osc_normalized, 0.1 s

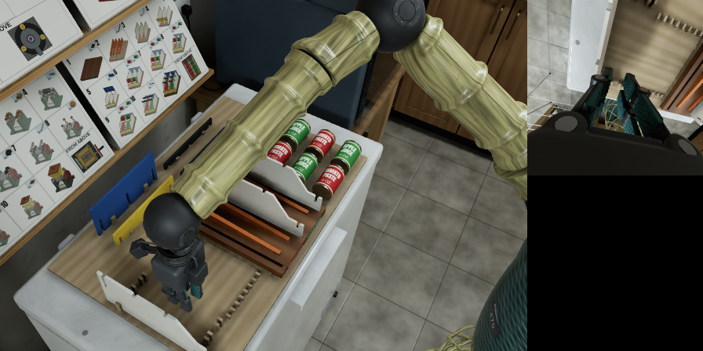R 777 43 1019, 0 -1 -100, -39 -92 1, 20. Camera 600 485 1884, 6 -66 -75, -99 -14 4

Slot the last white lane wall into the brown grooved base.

[0.014, 0.064, -0.007, 0.000, 0.000, 0.000, 0.64]
